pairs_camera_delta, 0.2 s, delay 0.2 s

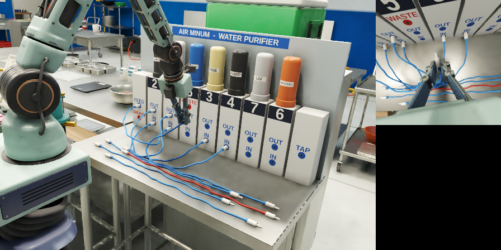R -16 -24 1162, 16 72 67, 87 21 -44, 13. Base. Camera 563, 5 -93 -36

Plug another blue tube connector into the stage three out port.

position x=+56 y=+3 z=+44 rotation rx=-0.2 ry=+7.7 rz=+2.5 grip=-13 | base forward=+0 left=+0 turn_left=+0.0
